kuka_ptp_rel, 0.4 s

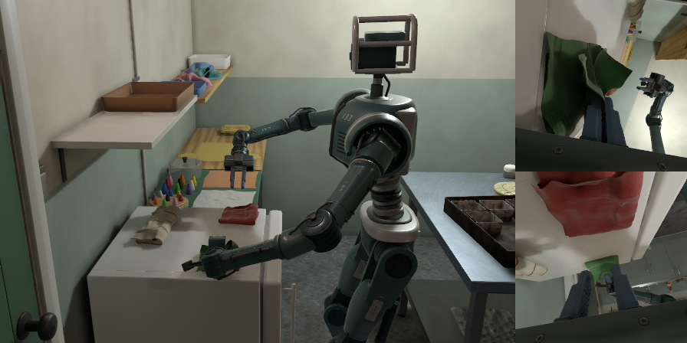R joints 64 55 -77 87 -55 60 -76, 487 -174 127, 0 77 -64, -100 0 0, 28. L joints 44 47 -65 61 147 -68 -18, 503 208 53, 9 -95 -30, 3 -30 95, 2. Torso joints 469. Base. Camera 291 1581 773, 6 -95 -32, -100 -7 0

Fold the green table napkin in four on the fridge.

R: PTP_REL {A1 -0.15, A2 -0.08, A3 -0.03, A4 -0.15, A5 0.01, A6 -0.07, A7 -0.19}
L: PTP_REL {A1 -3.52, A2 -3.76, A3 6.20, A4 -7.00, A5 1.40, A6 -6.76, A7 -3.95}
L: GRIP(3.9)
SET_torso({t1 1.5})
